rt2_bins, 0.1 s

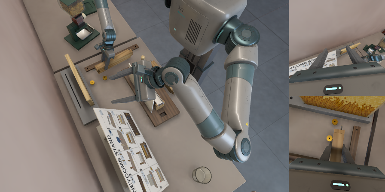R 448 -381 88, 34 -1 -94, -12 -99 -3, 39. L 607 67 575, 52 -58 -63, -52 -80 30, 80. Base. Camera 728 370 1178, -28 -32 -91, -76 65 1

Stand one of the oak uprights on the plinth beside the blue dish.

0 135 139 142 133 126 137 255 126 116 116 117 139 129 95 128 128 128
